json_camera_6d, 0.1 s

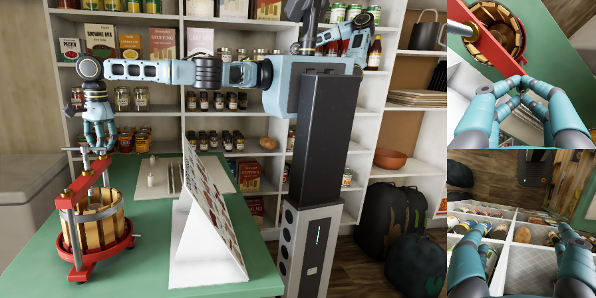R 371 -302 1434, -3 95 31, -95 7 -32, 112, tips 19 -66 131, 19 66 131, -19 66 131, -19 -66 131. L -354 -6 775, -3 95 31, -80 -21 56, 0, tips 18 6 130, 19 -7 130, -19 -7 130, -19 6 130. Base. Camera 507, 3 -95 -31
{"right": {"position": [0.371, -0.302, 1.434], "rotation": [0.323, 0.302, -0.897, -0.946, 0.073, -0.316], "gripper": 0.112, "thumb": [0.019, -0.066, 0.131], "index": [0.019, 0.066, 0.131], "middle": [-0.019, 0.066, 0.131], "ring": [-0.019, -0.066, 0.131]}, "left": {"position": [-0.354, -0.006, 0.775], "rotation": [-0.593, 0.229, -0.772, -0.805, -0.206, 0.556], "gripper": 0.000, "thumb": [0.018, 0.006, 0.130], "index": [0.019, -0.007, 0.130], "middle": [-0.019, -0.007, 0.130], "ring": [-0.019, 0.006, 0.130]}, "base": [0.000, 0.000, 0.000]}

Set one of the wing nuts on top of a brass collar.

{"right": {"position": [0.371, -0.302, 1.433], "rotation": [0.323, 0.302, -0.897, -0.946, 0.075, -0.315], "gripper": 0.112, "thumb": [0.019, -0.066, 0.131], "index": [0.019, 0.066, 0.131], "middle": [-0.019, 0.066, 0.131], "ring": [-0.019, -0.066, 0.131]}, "left": {"position": [-0.354, -0.005, 0.774], "rotation": [-0.877, 0.120, -0.465, -0.479, -0.285, 0.830], "gripper": 0.000, "thumb": [0.018, -0.020, 0.113], "index": [0.019, 0.032, 0.098], "middle": [-0.019, 0.030, 0.100], "ring": [-0.019, -0.029, 0.100]}, "base": [0.000, 0.000, 0.000]}
